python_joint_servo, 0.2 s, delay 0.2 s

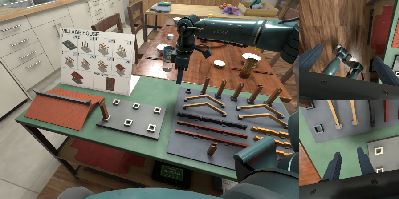R joints 105 58 -109 84 -81 85 -24, 506 -375 147, 0 0 -100, -75 66 1, 34. L joints 129 63 -111 107 -70 98 -103, 410 312 278, 1 0 -100, 58 -82 0, 110. Torso joints 316. Base. Head -26 43. Camera 104 -36 499, 66 -32 -68, -44 -90 0
right.servo_j([1.827, 1.011, -1.900, 1.467, -1.418, 1.477, -0.420])
right.gripper.move(0.034)
left.servo_j([2.256, 1.095, -1.945, 1.863, -1.221, 1.717, -1.792])
left.gripper.move(0.110)
torso.move(0.316)
base.move(0.000, 0.000, 0.000)
head.move(-0.452, 0.751)

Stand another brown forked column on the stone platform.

right.servo_j([1.826, 1.117, -1.921, 1.304, -1.429, 1.489, -0.685])
left.servo_j([2.254, 1.096, -1.947, 1.865, -1.223, 1.714, -1.792])
torso.move(0.317)
